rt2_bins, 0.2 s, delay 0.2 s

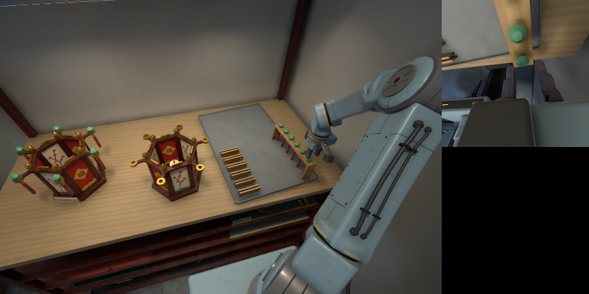R 457 -304 140, 0 0 -100, 7 -100 0, 31. Base. Camera 17 164 748, 67 -18 -72, -25 -97 0

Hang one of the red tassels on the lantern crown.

0 128 128 120 128 128 128 164 128 128 128
